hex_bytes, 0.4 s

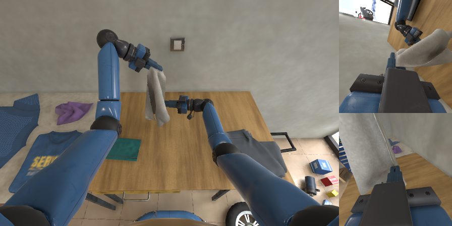R -20 637 570, -97 14 19, 19 0 98, 2. L -48 407 566, 78 61 9, -60 79 -15, 6. Base. Head 0 52. Camera 1656, 0 79 62, 100 0 0

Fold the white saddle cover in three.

81980E7D57ED7D17E3FF27F980A809800800800F91800800800800800
